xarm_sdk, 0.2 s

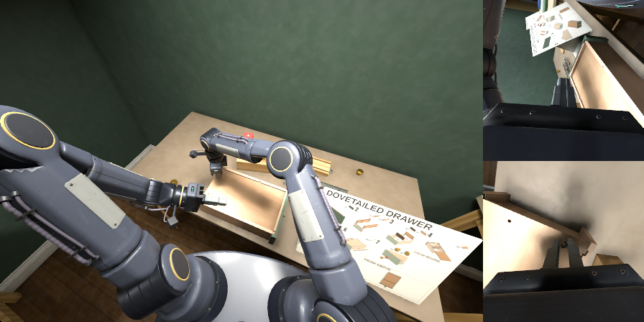R 493 199 900, 0 0 -100, 96 27 0, 15. L 302 121 1033, 19 -92 -34, -7 33 -94, 0. Base. Camera 48 15 1582, 62 11 -78, 17 -99 0
right.set_servo_cartesian([493.4, 198.9, 900.5, 179.9, 0.1, 105.5])
right.set_gripper_position(114)
left.set_servo_cartesian([301.5, 121.1, 1032.9, -109.6, -0.1, -168.4])
left.set_gripper_position(0)
base.move(0.0, 0.0, 0.0)

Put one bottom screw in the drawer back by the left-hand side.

right.set_servo_cartesian([493.2, 198.8, 900.0, 180.0, 0.1, 105.5])
right.set_gripper_position(169)
left.set_servo_cartesian([301.4, 121.1, 1033.1, -109.7, -0.1, -168.4])
base.move(0.0, -0.2, 0.0)
